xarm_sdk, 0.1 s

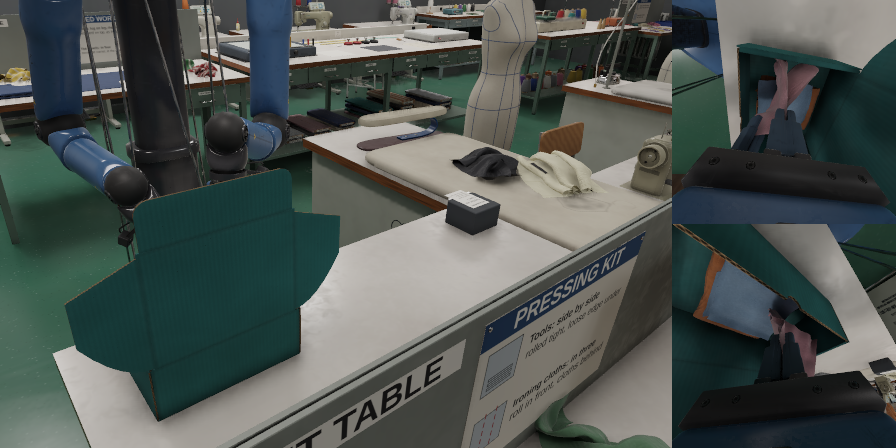R 312 -106 143, 31 40 -87, -79 62 0, 6. L 346 -42 212, 10 -9 -99, 99 1 10, 2. Base. Camera 1174 -414 724, -70 54 -46, 60 80 3
right.set_servo_cartesian([311.6, -105.6, 142.8, 179.9, 30.1, -128.0])
right.set_gripper_position(57)
left.set_servo_cartesian([346.4, -42.2, 211.9, 174.0, 5.1, 90.2])
left.set_gripper_position(22)
base.move(0.0, 0.0, 0.0)

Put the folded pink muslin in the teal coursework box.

right.set_servo_cartesian([313.1, -106.9, 144.7, 180.5, 29.8, -127.2])
right.set_gripper_position(2)
left.set_servo_cartesian([347.5, -42.6, 212.8, 174.0, 5.0, 90.1])
left.set_gripper_position(0)
base.move(0.0, 0.1, 0.0)
